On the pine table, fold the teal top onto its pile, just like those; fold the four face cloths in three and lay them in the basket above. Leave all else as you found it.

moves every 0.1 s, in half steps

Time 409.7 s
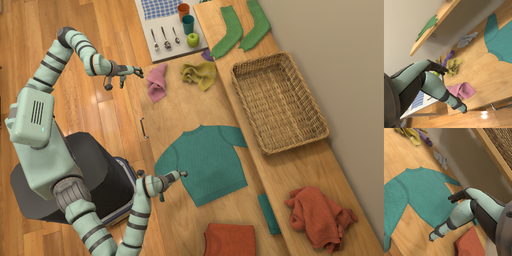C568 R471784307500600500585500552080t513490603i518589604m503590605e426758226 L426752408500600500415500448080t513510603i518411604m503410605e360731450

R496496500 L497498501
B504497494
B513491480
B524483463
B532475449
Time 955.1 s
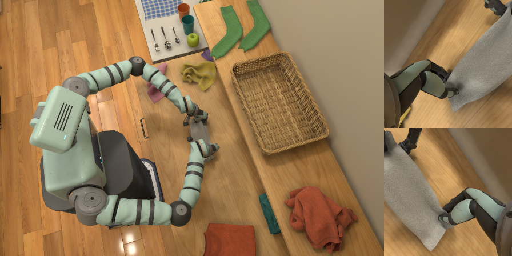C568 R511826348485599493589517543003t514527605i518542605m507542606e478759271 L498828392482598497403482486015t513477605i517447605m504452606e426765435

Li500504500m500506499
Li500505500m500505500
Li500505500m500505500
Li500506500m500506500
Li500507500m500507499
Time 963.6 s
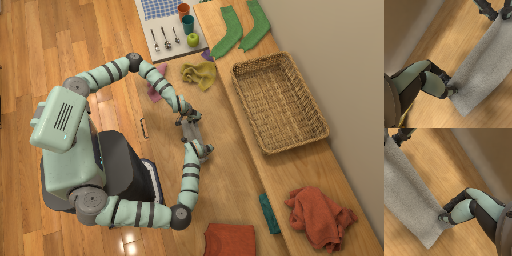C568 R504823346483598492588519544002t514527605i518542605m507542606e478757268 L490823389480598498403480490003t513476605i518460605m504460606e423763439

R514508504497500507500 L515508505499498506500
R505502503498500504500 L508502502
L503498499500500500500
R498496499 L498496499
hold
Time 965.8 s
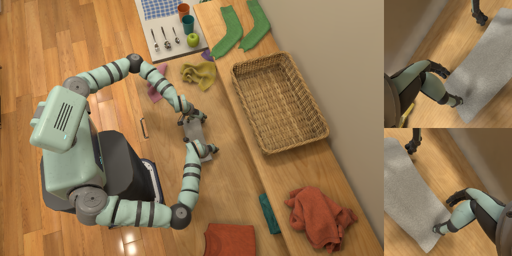C568 R507824347485599493589516543060t513503604i518575605m503575605e478758268 L493824390483599498402483490061t512497604i518424606m504424605e423764439

R498494499502500496500
L499494497501500498500
R498496499501500498500 L499494497499500497500
L498496499
hold
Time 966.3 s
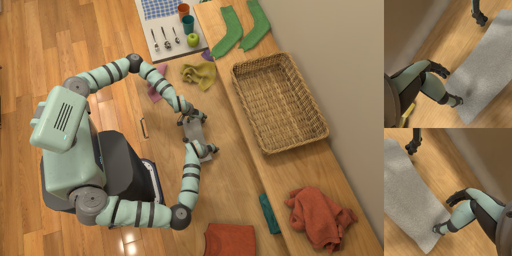C568 R507823347487599494589514543060t513503604i518575605m503575605e477758268 L493823390486599498402486490061t512497604i518424606m504424605e422764439

hold
R496496498503502495500t500506500i500495500m500495500 L496496498501498494500t501493500i500504500m500505500
R495496497505502489500 L496496498501496487500
R491498496507502485500t500506500i500495500m500495500 L496498500503496484500i500504500m500505500
R491498496507504485500t500501500i500499500m500498500 L496500500503498484500t500496500i500504500m500505500
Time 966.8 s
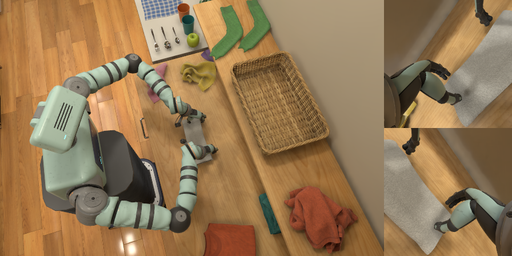C568 R506823347496600498590505542049t513508604i517570605m503570606e477759266 L493823390495600499401495487049t513491604i518428606m504430605e420766440

R492500498506504487500t500507500i500496500m500498500 L496500500503498484500i500504500
R492500498506502487500t500502500i500498500m500498500 L496500498502498486500t499500500i500501500m499500500
R492500498505500489500t500506500i500496500m500497500e498506495 L496500498501498487500t500493500i500503500m500502500
R495502497503500493500t501515498i500490499m500494499 L496502498501500487500t500499500m500501500
R496504498503500495500t500499500i500499500m500499500 L496504498501500489500t500493500i500505500m500503500
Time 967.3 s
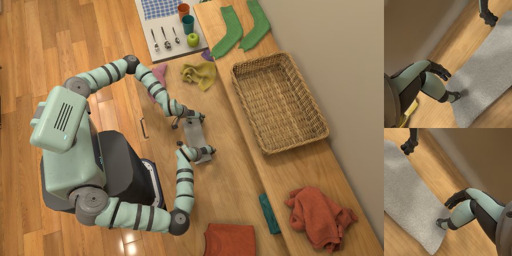C568 R505824347505600503591494541032t513519604i517563605m503565605e476762264 L493824390508600501401508486041t513487604i518433606m504433605e417770441

R496506498503500495500 L496506498502500492500t500502500i500501500m499500500
R496508498503500495500t499492501 L498506499m500499500
R496508498i500502500 L498504499500500496500m500499500
Rt500499500 L498502499e501498498
hold
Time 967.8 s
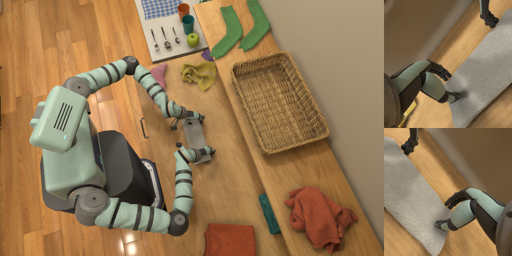C568 R505826347508600504591491541042t513512604i517567605m503567606e475764263 L493826390512599501402512486042t513488604i518433606m503433605e416771441

Rt500499500
hold
Rt500503500i500497500m500497500 Lt500497500i500503500m500503500
R500498500t500505500i500495500m500495500 L500498500t500495500i500505500m500505500
R502498501m500495500 L502498501501500503500i500505500m500505500
R502498501t500504500i500495500m500495500 L503498499t500496500i500506500m500505500
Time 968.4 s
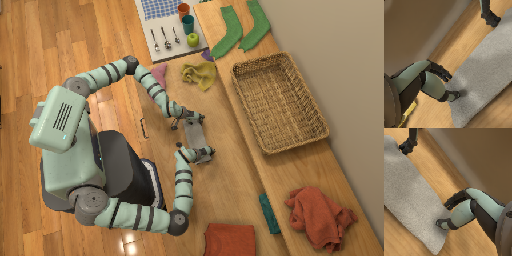C568 R505826347508600504591491541034t513515605i517563605m503562606e475764263 L494826390511599502402511486033t513484604i518438606m503438605e416771441

R502498501499500502500t500504500i500495500m500494500 L503498499t500496500i500506500m500505500
R502498501t500504500i500495500m500494500 L502498501t500496500i500506500m500505500
R502498501t500505500i500495500m500494500 L504498502499500502500t500496500i500506500m500505500
R502500501t500505500i500495500m500494500 Lt500496500i500506500m500505500
R504500502t500505500i500495500m500494500 L503498499499500502500t500496500i500506500m500505500
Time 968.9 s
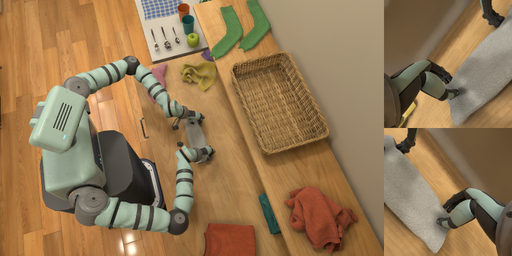C568 R506827347507600503591492541023t513519605i517556606m503554606e475764264 L495826390510600501401510486021t513480605i518447606m503445605e417770441

R502500501499500502500t500506500i500494500m500494500 L503498499t500495500i500507500m500505500
R502500501t500506500i500494500m500494500 L502498501t500495500i500507500m500506500
R504500502t500507499i500493499m500494499 L504498502499500502500t500495500i500507500m500506500
Rt500508499i500493499m500493499 L504500500t500494500i500508499m500506500
R503498499499500502500i500494499m500493499 L503500499t500494500i500509498m500506500
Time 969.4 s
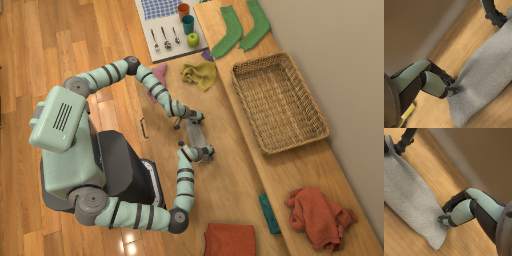C568 R507827348506600503591493541012t513523605i518549605m503547606e475764265 L496827390508600501401508486010t513476605i518455606m503452606e418770440

R504500500t500502499i500495500m500493499 L503498499501500503500t500493499m500507499
R504500502i500494500m500493499 L503498499t500492499m500507499
Ri500494499m500492498 L502500501m500507499
Ri500493498 Lt501488496i498507497m500504497
R500500500t500509499i500496499m501496498 L500498500t502478492i497514494m501507495
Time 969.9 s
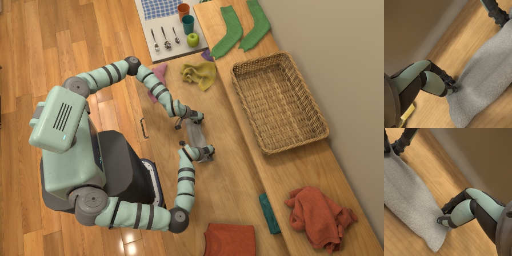C568 R508827348505600503591494541009t513520605i518542605m502542606e475763266 L497827391507600501401507486002t513472605i518458605m503458606e419770440

Rt501519495i499491496m501494496 Lt503471488i497519491m501510494
Rt502528491i498485493m502491495 Lm501509495
Rt502529489i498483492m502490494
Ri498484492 Lm501509495
Rm500489494
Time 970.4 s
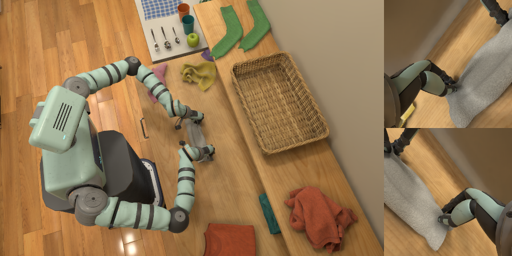C568 R508827348505600503591495541005t513523605i517541605m501541606e475764266 L497827391507600501401507486000t513471605i518459605m503459605e419770439

Rt503529489i498483492m503489495
hold
R499500497
R499498497m501488494 L498496499
R497488497 L494488499500502500500
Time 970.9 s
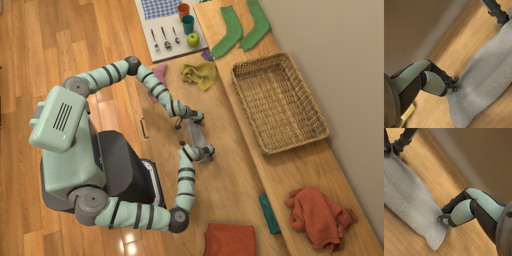C568 R508826348505600503591495541004t513523605i518540605m504541607e476763266 L497826390507600501401507486000t513471605i518459605m503459605e419770439

R495480497500498500500i497483491 L492480498
R493472497501496498500 L490472498500502500500
R491468496501496498500t502530488 L487468499500504500500
R489466495501496498500 L487466499500504500500
R489464495502496496500 L488466497500504500500
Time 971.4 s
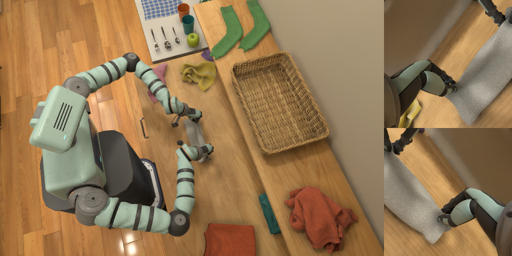C568 R506819347506600503590493544004t514523605i518540605m504541607e476760263 L494819390507600501401507489000t513471605i518459605m503459605e418766442

R489466495502496496500 L488466497501504498500
R489466495502498496500 L486466496500504496500
R489468495503498495500e504482491 L486468498501502494500
R491470496503496495500 L486470498501502494500
R491474496503498495500 L487474499501502494500
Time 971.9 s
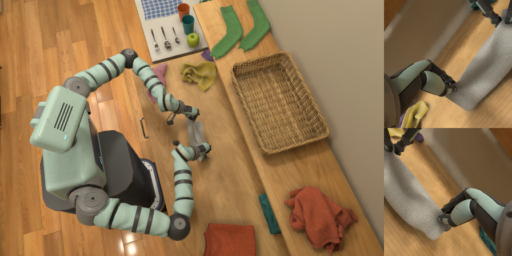C568 R504811346511599506588488546004t514524605i518540605m504541607e477756259 L491811389512599501401512492000t513471605i518458605m503459605e416763445

R493478497503498495500 L489478499501502494500
R495488496
hold
L498496499
hold
hold
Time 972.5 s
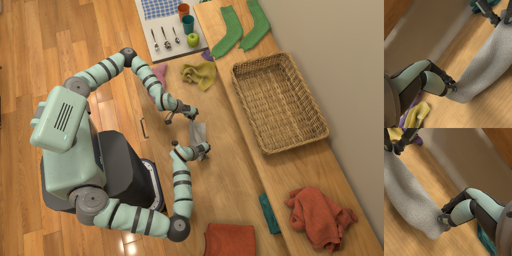C568 R503809346513599507587486547004t514524605i518540605m504541607e477755258 L490809389514599501401514493000t513471605i518458605m503459605e415763446

R488502497502500496500 L488502497502502496500e495500502
R478508494505498494500 L478506494502502492500e489506506
R471512491506498492500 L472508494501502489500
R470514488504498491500 L470510493501502489500
R469514490505498489500 L469510490501502489500
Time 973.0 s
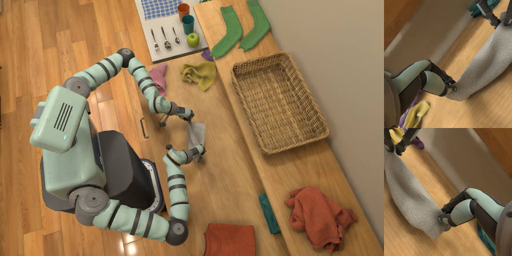C568 R498812344519598511585478547004t514524605i518540605m504541607e475759255 L485812388522598501403522494000t513471605i518458605m503459605e411765448

R467516489507500490500 L466512489500502487500
R466516489508500488500 L465516490500500487500
R466516489506500487500 L464518492501500487500
R466516489506500487500e484528491 L463518490502500486500
R466516489506500487500 L463518490502500486500
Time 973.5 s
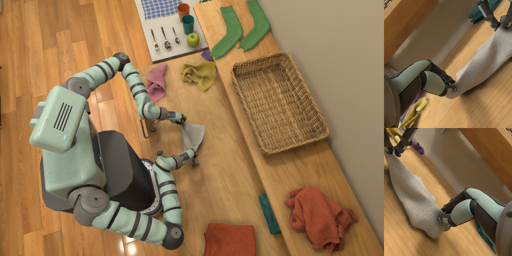C568 R489817342530594517582465545004t514525605i519541605m504541608e470768252 L476817385534594502406534495000t513470605i518458605m503459605e404774448

R467516489508500488500 L465518490501500487500
R469518490507500490500t501529489 L467518489500500487500
R471518491505500489500 L469518490501500489500e478520499
R475518493504500491500 L473516492501500489500
R479516493503500493500 L477516494500500491500
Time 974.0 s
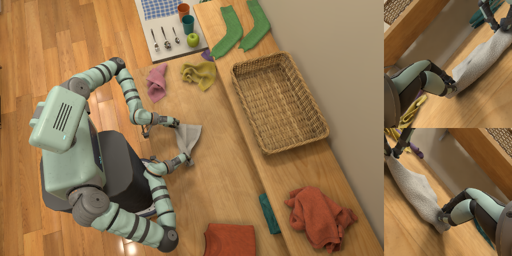C568 R482822340539590522579456543003t515525605i519541605m504542608e465777249 L468822383544590502411544495000t513470605i518458605m503459605e396781448

R483514494503500493500 L480514495502500492500
R489508495 L486508496
hold
hold
hold
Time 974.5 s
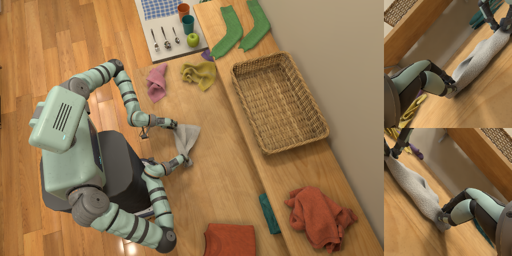C568 R480824339541588523577453543003t515525605i519541605m504542608e463780249 L466824382547588503412547495000t513470605i518458605m503459605e394784447

hold
Rt501524491i497486493m500491494
Rt499510496i499501499m499504497
Rt498494499i499517501m500515499
R500498500t498489499i500520500m501517499
Rt498487500i499520498m501517498
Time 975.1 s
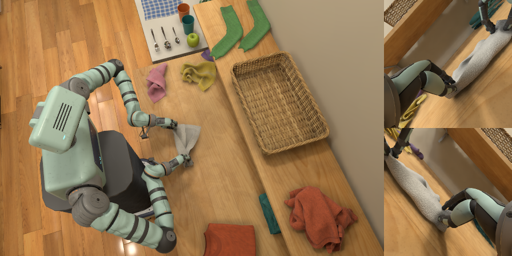C568 R480824339541588523577453543020t513522604i518555606m503555606e463780249 L466824382546589503412547495000t513470605i518458605m503459605e394784447

Ri499513498m501511498
Rt500497501i499504500m500505500
Ri500499501
Rt500501500
R498496499m500499500
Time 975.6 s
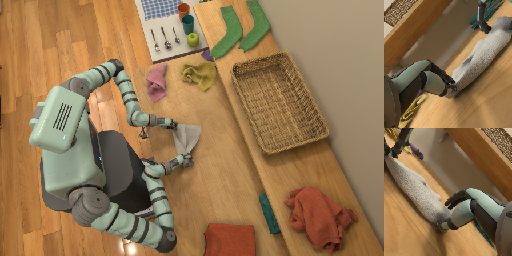C568 R480824339541588523577453543037t513515605i518564605m503564606e463780249 L466824382546589503412547495000t513470605i518458605m503459605e394784447

hold
R498496499
hold
R498496499
R498494499
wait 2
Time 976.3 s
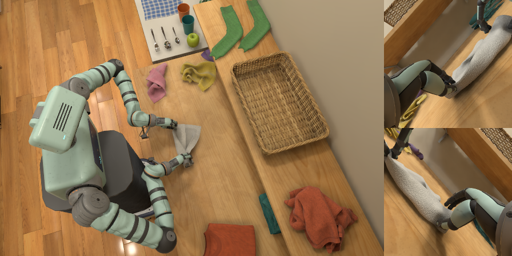C568 R480824339541588523577453543036t513515604i518564605m503564605e463780249 L466824382546589503412547495000t513470605i518458605m503459605e394784447

R498494499t500499500m500501500
R501484498497496505500t500496500i500504500m500504500e514476498
R504472495495492511500t500496500e524456496
R509464495491490514500
R512460492489488515500
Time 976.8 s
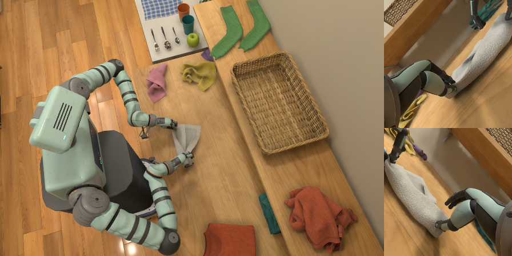C568 R482818338532592520578462550043t512511604i518568605m503568605e467772247 L466824382546589503412547495000t513470605i518458605m503459605e394784447

R515458491489484515500
R517460488488482517500
R519464487489482515500
R521466488490480513500
R521472488491480511500
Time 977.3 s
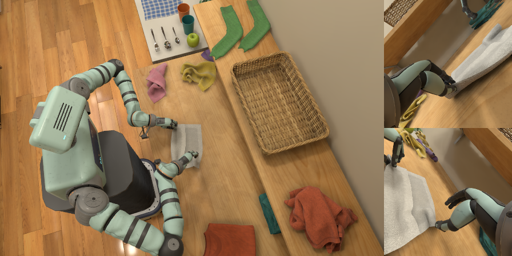C568 R487809335516598515572478566044t512511604i518568605m503568605e471752242 L466824382546588503412547495000t513470605i518458605m503459605e394784447

R518476489491484509500
R511484494496490505500e503464499
R503494499499496502500
R498498499
hold
hold
